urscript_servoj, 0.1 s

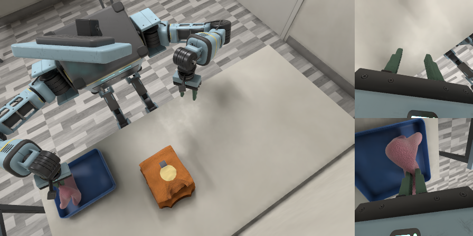R joints 144 66 -100 109 -94 108 40, 478 -424 148, -1 -33 -94, 1 -94 33, 8. L joints 128 56 -69 125 98 -102 13, 442 233 188, 17 -7 -98, -82 -56 -11, 50. Torso joints 305. Base. Camera 866 -23 999, -40 17 -90, 52 85 -7
servoj([2.5109, 1.1470, -1.7468, 1.9042, -1.6384, 1.8910, 0.6956]) # right
rq_move(236) # right
servoj([2.2396, 0.9770, -1.2084, 2.1743, 1.7174, -1.7733, 0.2310]) # left
rq_move(138) # left
set_torso([0.305])
set_base([0.000, 0.000, 0.0000])

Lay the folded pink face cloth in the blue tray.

servoj([2.4849, 1.1306, -1.7499, 1.9287, -1.6416, 1.8721, 0.7405]) # right
rq_move(245) # right
